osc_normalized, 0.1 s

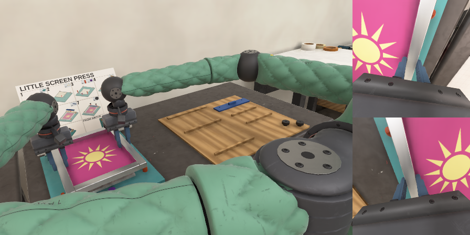R 725 344 828, -1 0 -100, -8 100 0, 25. L 705 568 829, 1 -1 -100, -8 100 -1, 25. Base. Camera -89 522 1322, 80 -40 -45, -46 -88 -5

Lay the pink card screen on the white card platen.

[0.000, -0.008, -0.006, -0.020, -0.001, 0.000, 0.99, 0.004, -0.003, -0.018, -0.021, 0.005, -0.004, 1.00, 0.000, 0.000, 0.000]
